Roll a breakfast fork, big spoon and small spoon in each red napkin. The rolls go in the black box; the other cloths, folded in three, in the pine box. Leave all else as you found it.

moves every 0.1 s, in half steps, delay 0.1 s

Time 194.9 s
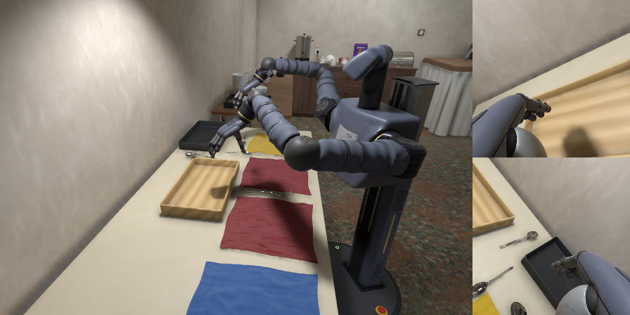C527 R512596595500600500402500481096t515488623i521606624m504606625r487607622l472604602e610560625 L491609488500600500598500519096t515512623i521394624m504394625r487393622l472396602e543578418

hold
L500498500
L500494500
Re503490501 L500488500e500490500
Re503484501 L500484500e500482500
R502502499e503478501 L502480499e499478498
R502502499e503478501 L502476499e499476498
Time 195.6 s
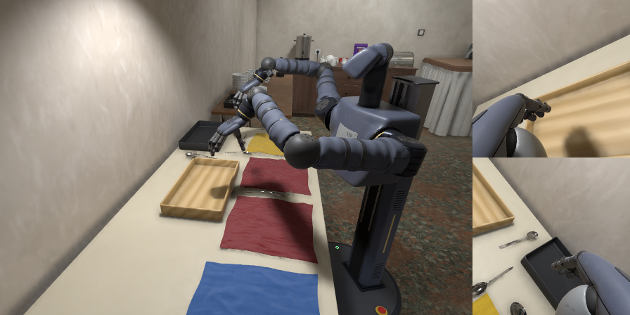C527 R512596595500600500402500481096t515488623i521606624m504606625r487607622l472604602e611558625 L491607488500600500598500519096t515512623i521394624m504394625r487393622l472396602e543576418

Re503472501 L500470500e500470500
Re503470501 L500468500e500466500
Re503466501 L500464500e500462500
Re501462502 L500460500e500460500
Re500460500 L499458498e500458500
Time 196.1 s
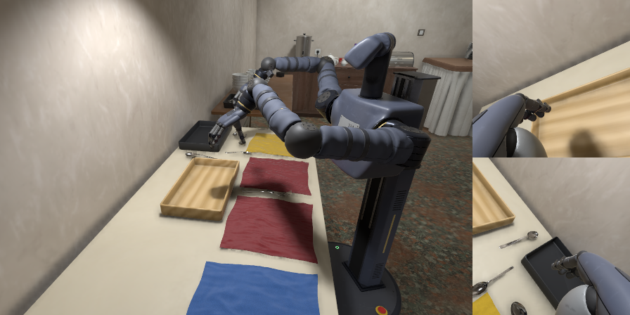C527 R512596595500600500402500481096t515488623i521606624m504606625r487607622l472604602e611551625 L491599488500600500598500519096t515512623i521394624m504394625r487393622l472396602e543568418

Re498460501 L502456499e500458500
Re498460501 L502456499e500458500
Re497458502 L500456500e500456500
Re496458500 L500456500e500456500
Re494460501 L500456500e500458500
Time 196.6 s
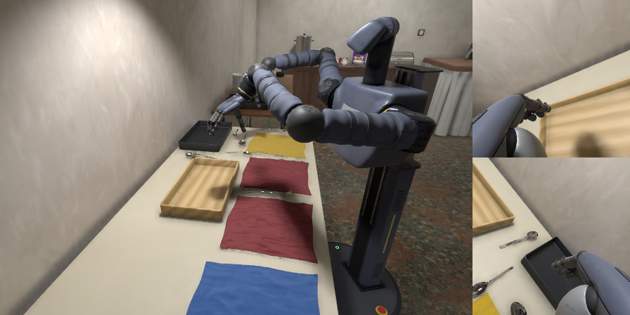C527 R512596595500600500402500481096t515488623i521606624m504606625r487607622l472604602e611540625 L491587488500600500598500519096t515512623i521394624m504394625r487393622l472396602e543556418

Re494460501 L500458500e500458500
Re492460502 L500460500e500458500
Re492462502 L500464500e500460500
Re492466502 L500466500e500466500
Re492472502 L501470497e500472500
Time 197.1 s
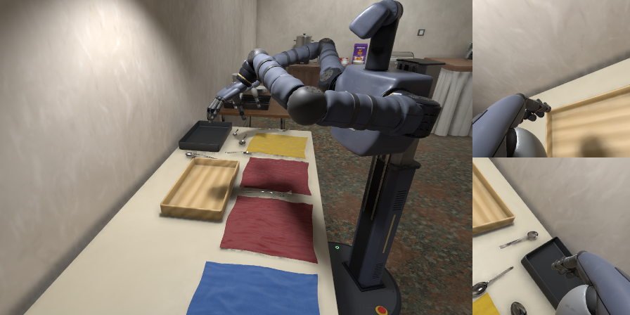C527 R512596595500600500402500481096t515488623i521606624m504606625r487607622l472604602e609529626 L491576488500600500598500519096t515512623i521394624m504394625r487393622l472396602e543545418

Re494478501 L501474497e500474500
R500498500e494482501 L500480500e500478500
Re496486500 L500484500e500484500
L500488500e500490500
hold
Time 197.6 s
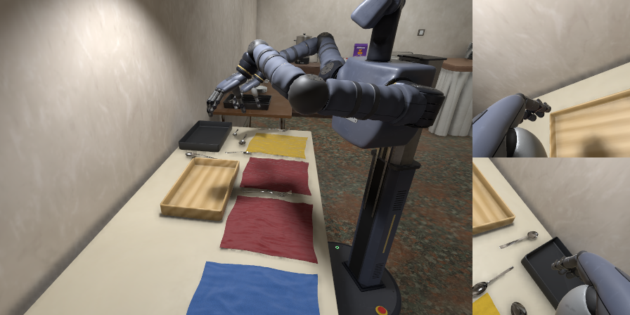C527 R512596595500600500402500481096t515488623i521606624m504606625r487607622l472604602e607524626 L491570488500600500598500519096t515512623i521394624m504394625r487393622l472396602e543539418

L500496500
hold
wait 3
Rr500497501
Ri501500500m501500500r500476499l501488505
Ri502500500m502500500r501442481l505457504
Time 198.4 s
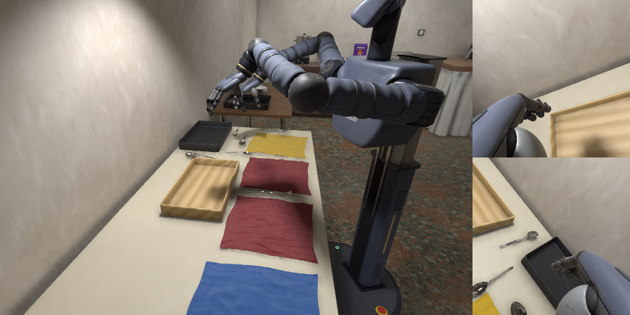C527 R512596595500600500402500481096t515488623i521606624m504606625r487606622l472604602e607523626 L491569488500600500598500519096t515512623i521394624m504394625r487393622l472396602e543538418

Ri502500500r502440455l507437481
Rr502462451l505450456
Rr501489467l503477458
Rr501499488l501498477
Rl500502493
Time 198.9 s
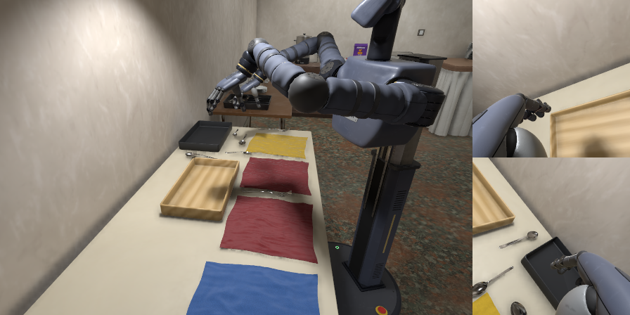C527 R512596595500600500402500481096t515488623i523606624m506606625r489540573l478537569e607523626 L491569488500600500598500519096t515512623i521394624m504394625r487393622l472396602e543538418

R500500500t500505501i501491501m500494500r500501495l500501495
R499504503500502500500t500512501i501485501m500488500
R499512505500504500500i500486500m500488500r500500497
R497522511498506501500t500513500i500489500m500488500
R496530516498508501500t500513500i500488500m500488500
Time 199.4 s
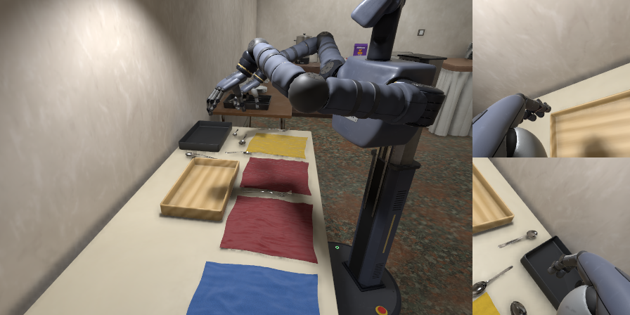C527 R512597596500600500402500482080t515498624i524591625m506596625r490540566l478539559e607523626 L491569488500600500598500519096t515512623i521394624m504394625r487393622l472396602e543538418

R496536521497510499500t500514500i500487500m500488500
R495538519497512499500t500513500i500488500m501488500
R495538519498512501500t500511500i500488500m501488500
R495536522498512501500t500510500i500495500m500488500
R495536522498512501500t500509500i500495500m500493500
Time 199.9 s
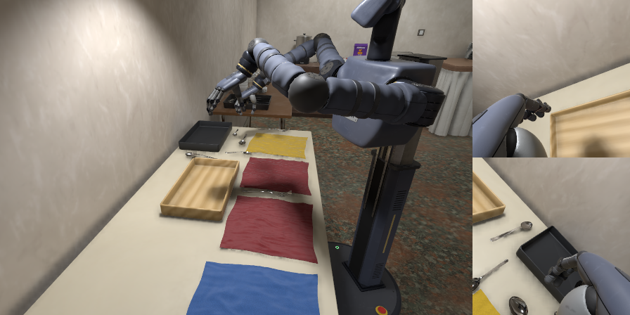C527 R510606601500600498400500491044t515517624i524573625m507577625r490540566l478539559e604525627 L491569488500600500598500519096t515512623i521394624m504394625r487393622l472396602e543538418

R495538519499510498500t500502500i500497500m500495500
R495538519499510498500t500503500m500496500
R496538521498512501500t500501500m500498500
R495536522498512501500t501512498i499494499m500494498r500500498l501500499
R494536520498512501500t500501500i500499500m500499500r500501500l501500500
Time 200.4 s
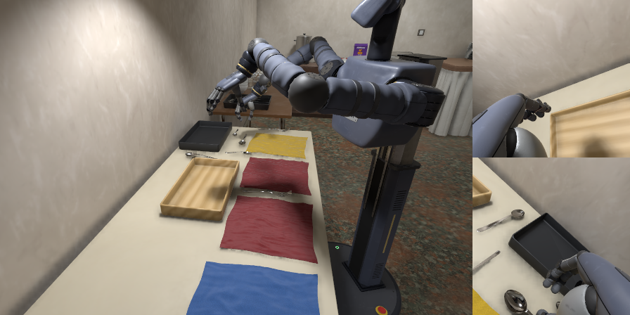C527 R509616606500600496400500502029t515524624i524568625m506568625r490540566l478539559e600529628 L491569488500600500598500519096t515512623i521394624m504394625r487393622l472396602e543538418

R496536521498512501500t499500500r500500501
R496536521498510501500t499496501m500502501r500500501l500500501
R495536519497510499500
R494536518499510498500
R498534515500508500500
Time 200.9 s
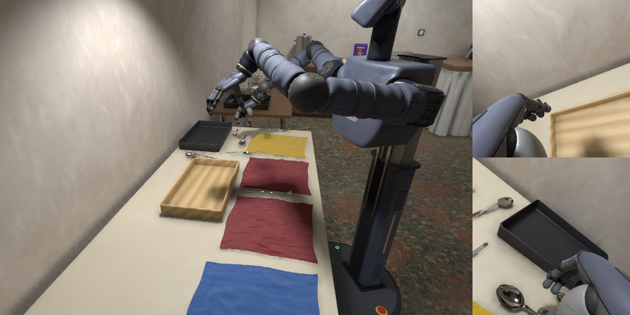C527 R508626612499600493401500512025t515526624i524567625m506567625r490540566l479539560e597534629 L491569488500600500598500519096t515512623i521394624m504394625r487393622l472396602e543538418

R497532511500506500500
R499530505500504500500
R500526500
R500522500
R500520500
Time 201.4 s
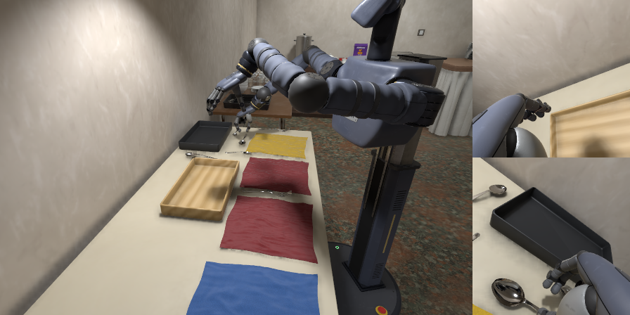C527 R507635614499600493401500517026t515526624i524567625m506567625r490540566l479539560e594539630 L491569488500600500598500519096t515512623i521394624m504394625r487393622l472396602e543538418

R500514500
R500510500
hold
hold
hold
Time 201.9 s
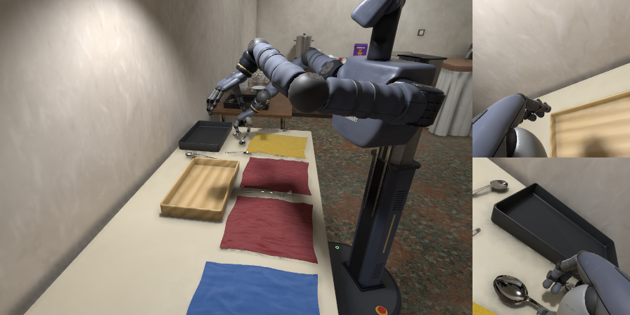C527 R507638614499600493401500517026t515526624i524567625m506567625r490540566l479539560e593541630 L491569488500600500598500519096t515512623i521394624m504394625r487393622l472396602e543538418

R502502499
R502506499
R500512500
R500516500
R502520499
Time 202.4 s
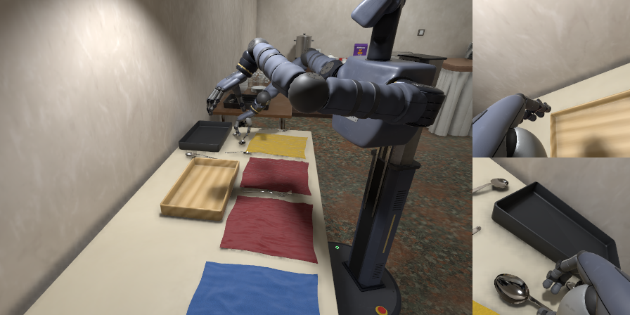C527 R507640614499600493401500517026t515526624i524567625m506567625r490540566l479539560e592542630 L491569488500600500598500519096t515512623i521394624m504394625r487393622l472396602e543538418

R502522499
R500522500
R500520500
R500512500
R502508499
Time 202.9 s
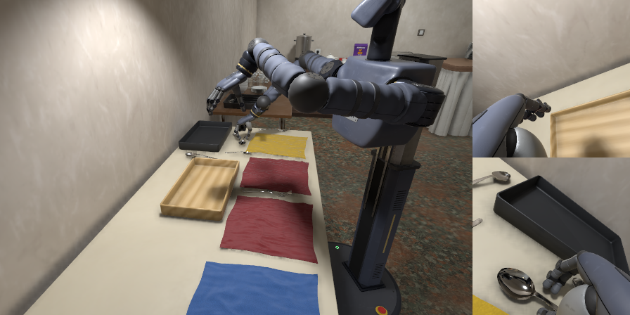C527 R507646614499600493401500517026t515526624i524567625m506567625r490540566l479539560e590545630 L491569488500600500598500519096t515512623i521394624m504394625r487393622l472396602e543538418

hold
hold
hold
Rt500506500i500495500m500495500
hold
Rt500506500i500495500m500495500
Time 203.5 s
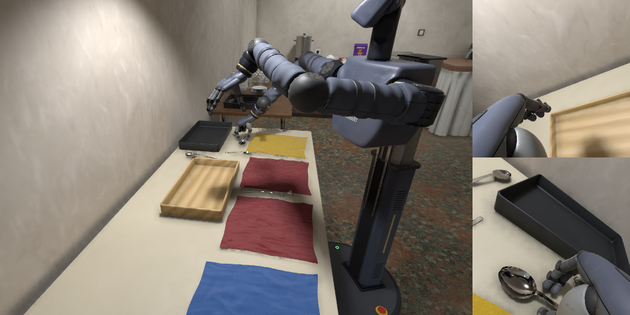C527 R507646614499600493401500517021t515529625i524564625m506565625r490540566l479539560e590545630 L491569488500600500598500519096t515512623i521394624m504394625r487393622l472396602e543538418

Rt500505500i500495500m500495500
Rt500505500i500495500m500495500
Rt500505500i500495500m500495500
Rt500505500i500494500m500494500
R500500500t500505500i500494500m500494500
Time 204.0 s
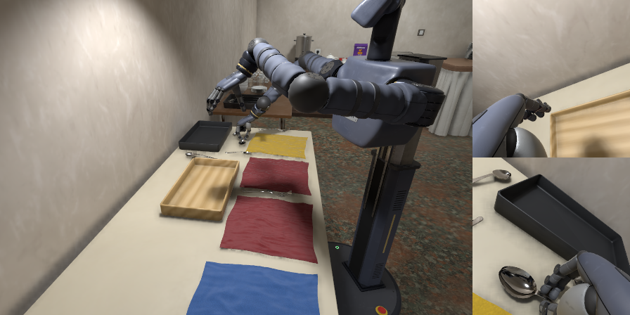C527 R507646614499600493401500517005t515536625i524557626m506557626r490540566l479539560e590545630 L491569488500600500598500519096t515512623i521394624m504394625r487393622l472396602e543538418

Rt500500499i500494500m500499500
Rt501507497i499498498m500498498r500500499l500500499
Rt501513495i498496497m499496497r500500497l500500498
Rt502517494i498496497m499494496l501500497
Rt502515495i499495498r500500497
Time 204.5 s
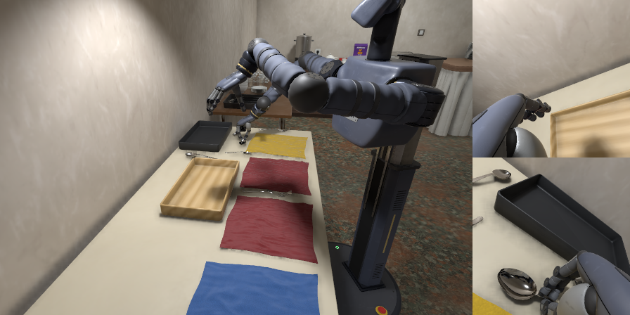C527 R507647614499600493401500517000t515540623i523553625m506554625r490540565l479539558e590546630 L491569488500600500598500519096t515512623i521394624m504394625r487393622l472396602e543538418

Rt501509497i499495498m500496498r500500497l501501497
Rr500500497
Rr500500497l500500498
Rr500500497l500500498
R500498500t499498502i500498501m500498502r500500505l500499505
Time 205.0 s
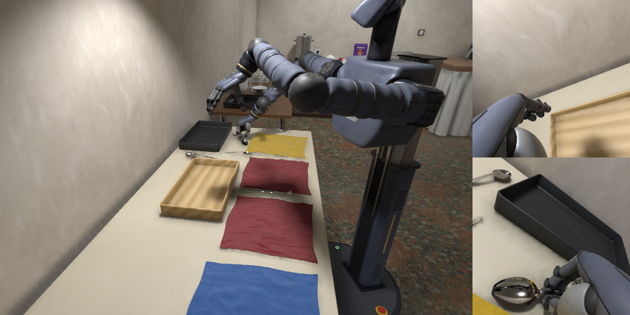C527 R507647614499600493401500517000t516545622i523552624m506552624r490540560l479540554e590546630 L491569488500600500598500519096t515512623i521394624m504394625r487393622l472396602e543538418

R500494500
R500490500t500498501i500500499m500501501
R502484499t501506498i499497498m500498498r500501500l500501500
R502480499t501513495i498494497m499494496r500500497l501500497
R500478500t501514495i498492498m499493497l501500497
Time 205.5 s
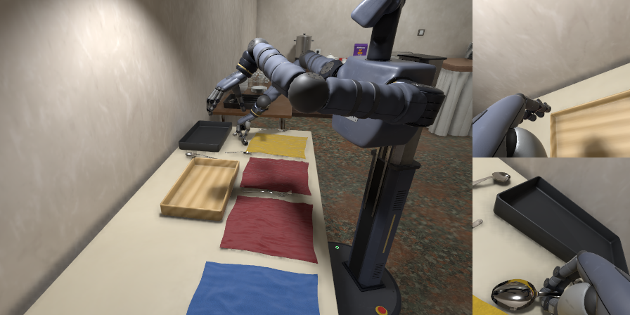C527 R507644614499600493401500517000t515543624i523552625m506551625r490540565l479539559e590544630 L491569488500600500598500519096t515512623i521394624m504394625r487393622l472396602e543538418

R500478500t501511496i499493498r500500497l501500497
R502478499t501506498i500496499m500497499r500500497l500500497
R500482500t500504499m500498499
R500488500r499500497l500501498
R500492500t500506498r499501498
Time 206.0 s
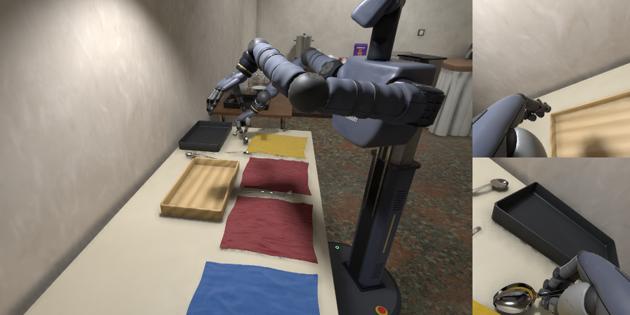C527 R507639614499600493401500517000t515543624i524551625m506550625r491540560l479539554e592541630 L491569488500600500598500519096t515512623i521394624m504394625r487393622l472396602e543538418

Rl500501499
Rr500501499l500501499
Rr500501499l500501499
Rt501507498l500501499
R501498497m500497498r500501498l500501499
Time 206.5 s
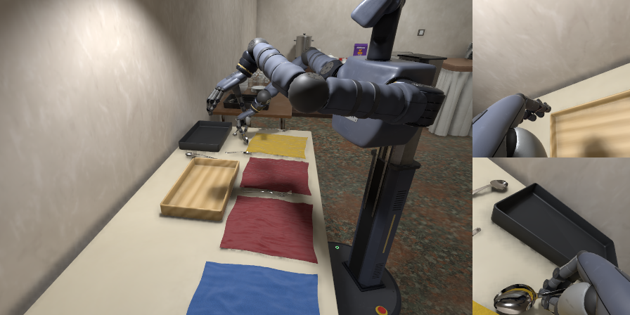C527 R507638614499600493401500517000t515544624i524551625m506551625r490541558l478541552e593541630 L491569488500600500598500519096t515512623i521394624m504394625r487393622l472396602e543538418

R501494495t501507497i498496498
R505488490t501508497m500496498r500501499l500500499
R509484483r500501499
R511482472497504499500i499495498
R512486458496508498500
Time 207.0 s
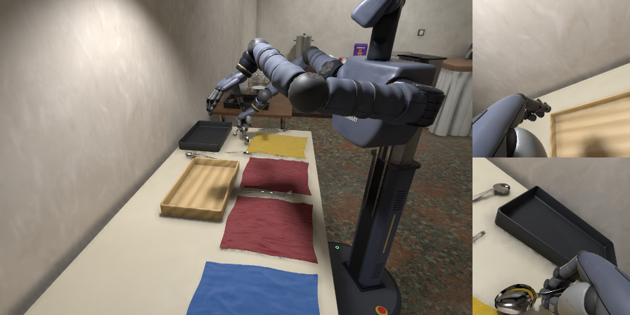C527 R508636611499600493401500517000t515544624i523552625m506550625r490542556l478541551e594540630 L491569488500600500598500519096t515512623i521394624m504394625r487393622l472396602e543538418

R513494448493510497500t501508497
R512498439493512497500t501509497
R515500435493512497500
R514500433493512497500m500495498
R514502433492514495500t501510496i498494498
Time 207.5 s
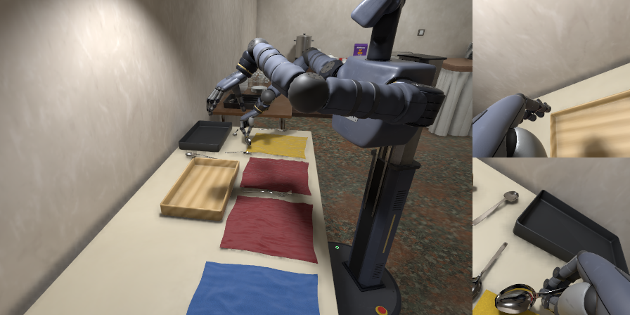C527 R512635596500599488404504527000t515544624i524552625m506551625r490543556l478541551e594541630 L491569488500600500598500519096t515512623i521394624m504394625r487393622l472396602e543538418

R514500433492514495500
R515500435492514495500
R515500435492514498500m499495497
R515502432492514498500t501511496i499493498
R515502432492514495500
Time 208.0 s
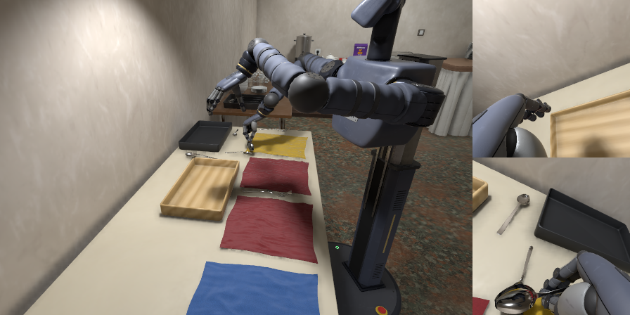C527 R516635579501598481408509539000t515545624i523552625m506550625r490543556l478541551e588547630 L491569488500600500598500519096t515512623i521394624m504394625r487393622l472396602e543538418

R514500433492512495500i498493497m500495497
R515500435492512495500t501512495m500494497
R515502435492514495500
R514502433492514495500
R514500433493514497500
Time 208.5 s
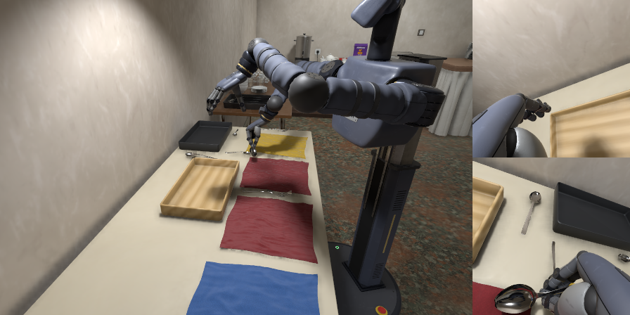C527 R520635561502596473414516549000t515545623i524551625m506550625r490543556l478541551e578556628 L491569488500600500598500519096t515512623i521394624m504394625r487393622l472396602e543538418

R515500432493514497500e447538478
R516502434493512497500
R514500433492512495500
R515502435492514495500
R515502435493514497500
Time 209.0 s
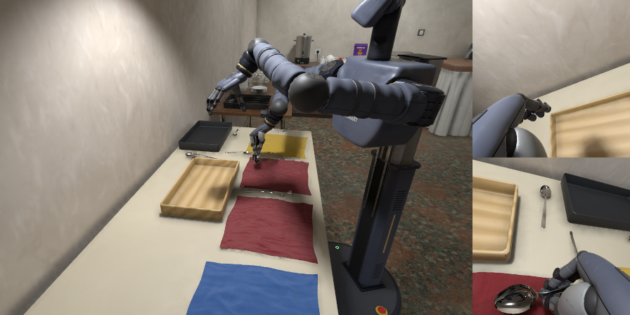C527 R523635543502594467422522558000t515545623i524551625m506550625r490543556l478541551e565567621 L491569488500600500598500519096t515512623i521394624m504394625r487393622l472396602e543538418

R517504439493510497500
R516506446495506499500
R519508454497504499500
R521510457
R520510460e472530461
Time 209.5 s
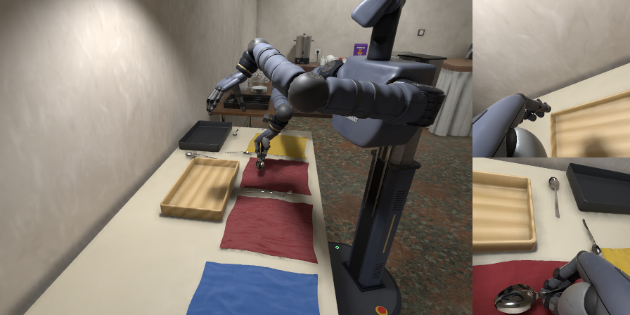C527 R528637528501593463427526563000t515545623i524551625m506550625r490543556l478541551e554579611 L491569488500600500598500519096t515512623i521394624m504394625r487393622l472396602e543538418

R518510461e474528460
R518510461e476530461
R519510463e481530460
R516508469
R510506478
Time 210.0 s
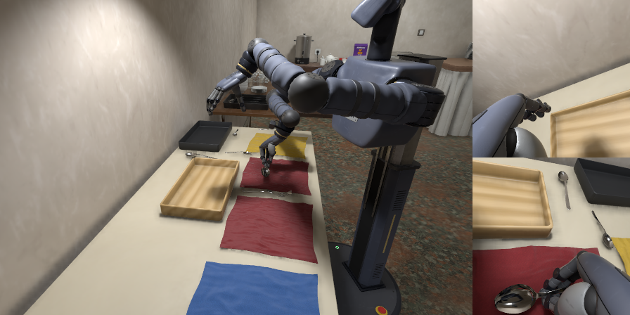C527 R533640518501593463427526563000t515545623i524551625m506550625r490543556l478541551e547587600 L491569488500600500598500519096t515512623i521394624m504394625r487393622l472396602e543538418

R506504487
hold
hold
hold
R500502500
R500506500
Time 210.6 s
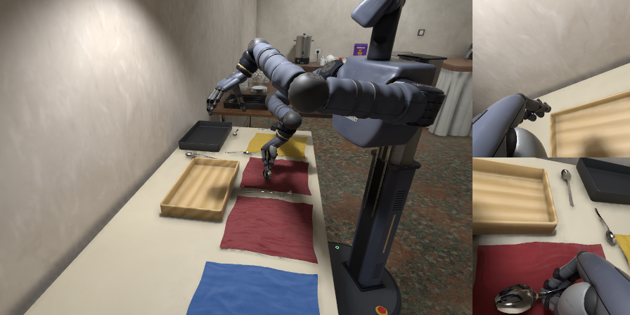C527 R534640515501593463427526563000t515545623i524551625m506550625r490543556l478541551e546590597 L491569488500600500598500519096t515512623i521394624m504394625r487393622l472396602e543538418

R500510500
R500514500
R498516501
R498514501
R500510500
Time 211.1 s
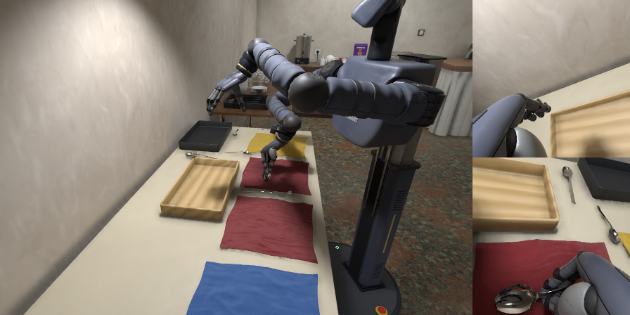C527 R534644516501593463427526563000t515545623i524551625m506550625r490543556l478541551e547591597 L491569488500600500598500519096t515512623i521394624m504394625r487393622l472396602e543538418

R502508499
hold
hold
hold
Rt501506498i499496499m500497499
Rt501500500i500499500m500499500
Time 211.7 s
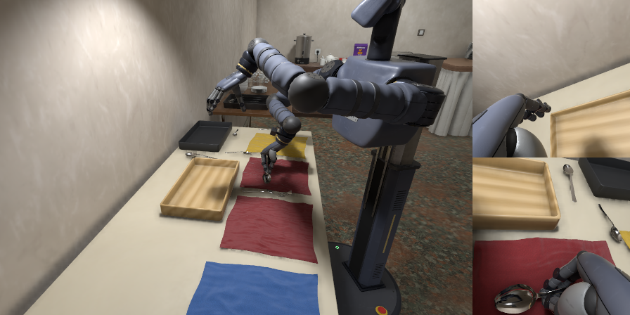C527 R534645516501593463427526563000t515545623i524551625m506550625r490543556l478541551e547592597 L491569488500600500598500519096t515512623i521394624m504394625r487393622l472396602e543538418

Rt500498500i500501500m500501500
Rt500498500i500503500m500503500
Rt500497499i500504499m500504499
Rt500492500i500508500m500509500r500499502l500499501
Rt499484501i500515500m500515501r500497503l501498503
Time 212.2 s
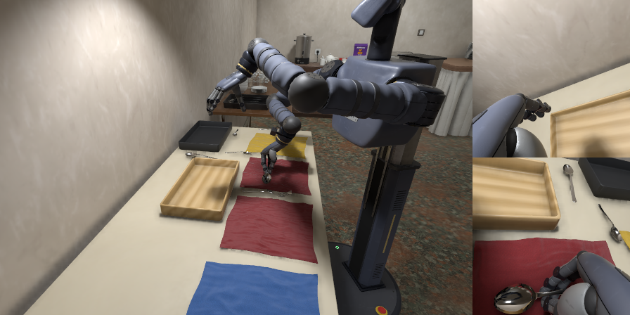C527 R534645515501593463427526563000t516542624i524555626m506553625r490543556l478541551e547592597 L491569488500600500598500519096t515512623i521394624m504394625r487393622l472396602e543538418

Ri500512500m500513501r500498506l501498505
Rr500499504
Rt500496500r500500503
Rr500500502l500500502
Rr500500502
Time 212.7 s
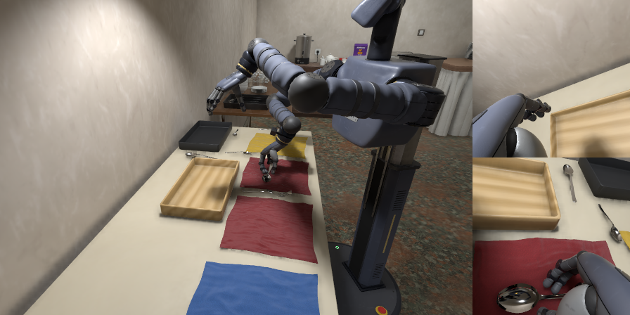C527 R534645515501593463427526563026t515527625i524568625m506568626r490540562l479539556e547592597 L491569488500600500598500519096t515512623i521394624m504394625r487393622l472396602e543538418

Rr500500502l500500502
Rr500500502
Rr500500502l501500502
Rr500500502
R500500500
R498498501
R498494501
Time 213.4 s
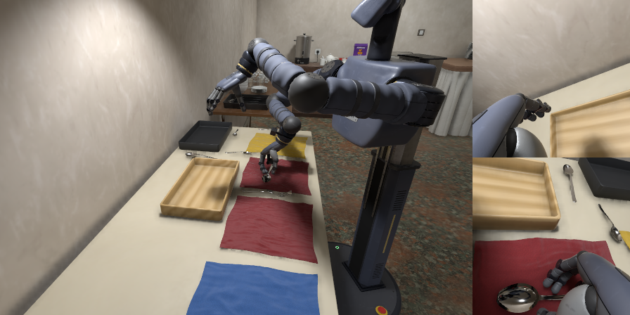C527 R534645516501593463427526563027t515526624i524568625m506568626r490540566l479539559e547592597 L491569488500600500598500519096t515512623i521394624m504394625r487393622l472396602e543538418

R499488503
R498484504
R498480504
R498478504
R498480504
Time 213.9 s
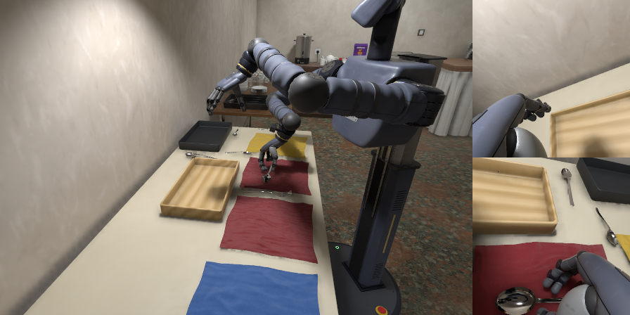C527 R533641516501593463427526563027t515526624i524568625m506568626r490540566l479539560e547590598 L491569488500600500598500519096t515512623i521394624m504394625r487393622l472396602e543538418

R498486504
R498492501
hold
R500498500
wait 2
R497496511500496500500t500503499i500499500m500498499
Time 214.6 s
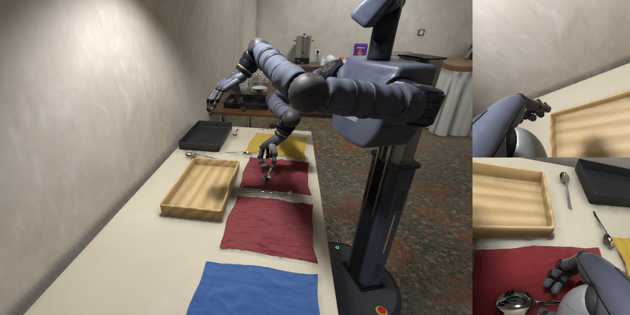C527 R533639517501593463427526563027t515526624i524568625m506568626r490540566l479539560e547589599 L491569488500600500598500519096t515512623i521394624m504394625r487393622l472396602e543538418

R492492526503490501500t501507499i499497500m500496499r500500498l500500499e510470532
R484486547504480502500t500502500i500499500m500499500r499500500l499500500e524446556
R481482565507474503500t500506499i499497499m500497499r500500499l500500499
R481480577507468503500t500497500i501500500m500501500r500500501l500500501
R483480580505466504500i500500501
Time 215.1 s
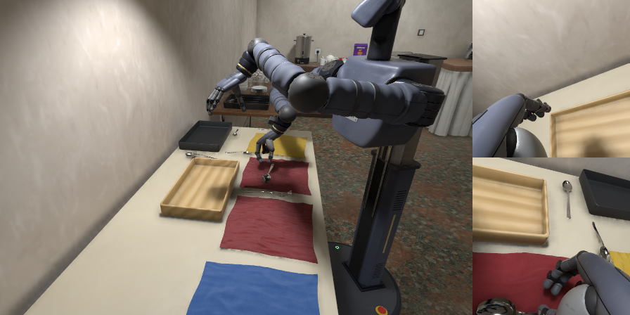C527 R530636526504594466419523554021t515530624i524566625m506565625r490540565l478539559e552579609 L491569488500600500598500519096t515512623i521394624m504394625r487393622l472396602e543538418

R492486580505466504500t500496501i500501501m500502501
R503490578503466505500
R511494577501466506500
R518498576501466506500
R519500575500464504500
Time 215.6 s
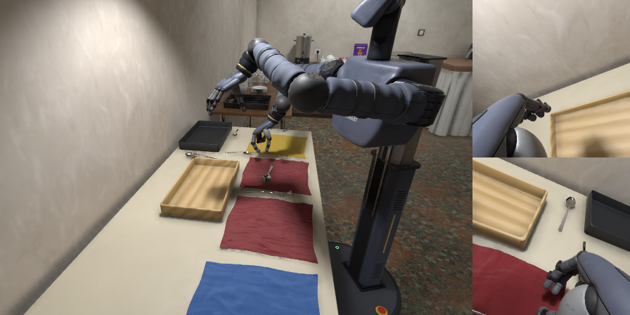C527 R529633548510595472405518527024t515527624i523566626m506567625r490540566l478539560e575558627 L491569488500600500598500519096t515512623i521394624m504394625r487393622l472396602e543538418

R518500573500464504500
R517498574501466506500
R517498574501466506500
R517498574501464506500e550436493
R517498571500466504500e528434488
